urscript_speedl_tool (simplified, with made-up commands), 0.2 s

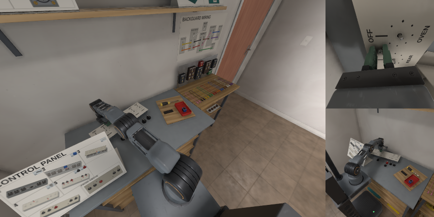R -428 675 515, -1 100 0, 85 1 -53, 17. Base. Camera 750, 0 71 71, 100 0 0

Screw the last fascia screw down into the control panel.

speedl(in_tool([0.000, 0.000, 0.000, 0.00, -0.03, -2.23]), a=5)
rq_move(208)
set_base([0.000, 0.000, 0.00])
